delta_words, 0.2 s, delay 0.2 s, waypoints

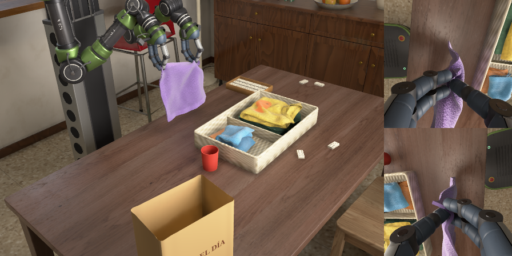R -140 582 1462, 13 99 -11, -73 17 66, 0, tips 0 -5 146, 12 2 146, -12 7 148. L -17 612 1598, 13 98 -12, 79 -17 -58, 0, tips 0 11 144, 12 -4 146, -12 -4 146. Base. Camera 864, -2 51 86, 100 4 0

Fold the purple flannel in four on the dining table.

R left 10 down 14 away 7 tipaway 2 tipleft 3t500532477i500477486m500474484 L left 9 down 16 away 10 tipaway 3 tipleft 3t500472482i500522487m500524486 B500500500
